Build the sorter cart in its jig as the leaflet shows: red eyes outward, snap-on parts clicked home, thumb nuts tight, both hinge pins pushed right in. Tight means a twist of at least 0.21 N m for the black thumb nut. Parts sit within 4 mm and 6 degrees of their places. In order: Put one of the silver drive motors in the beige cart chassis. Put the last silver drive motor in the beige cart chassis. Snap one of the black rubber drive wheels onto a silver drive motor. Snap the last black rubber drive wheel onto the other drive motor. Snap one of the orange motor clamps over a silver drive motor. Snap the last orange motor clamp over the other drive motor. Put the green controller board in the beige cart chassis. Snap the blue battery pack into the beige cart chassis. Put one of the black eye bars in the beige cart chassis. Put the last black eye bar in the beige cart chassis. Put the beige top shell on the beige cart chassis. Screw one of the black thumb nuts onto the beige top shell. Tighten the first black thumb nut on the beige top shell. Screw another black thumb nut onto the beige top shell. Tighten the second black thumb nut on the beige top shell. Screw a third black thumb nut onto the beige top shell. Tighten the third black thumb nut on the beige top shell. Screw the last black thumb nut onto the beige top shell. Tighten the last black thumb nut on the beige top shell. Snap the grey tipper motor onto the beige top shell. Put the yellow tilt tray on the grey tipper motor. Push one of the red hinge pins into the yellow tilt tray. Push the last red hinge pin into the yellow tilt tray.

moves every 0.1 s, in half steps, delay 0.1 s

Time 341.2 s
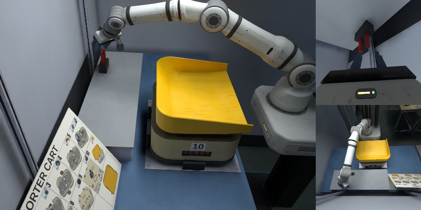C539 R438642524458581541430500429038e554580482

R501538498
R502538501
R502536501
R500528500
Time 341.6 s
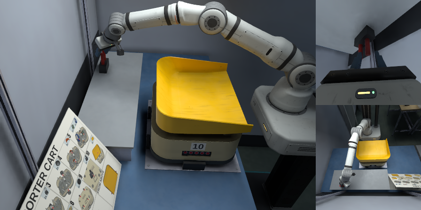C539 R439649524458581541430499429038e553582482

R501518498
hold
hold
hold
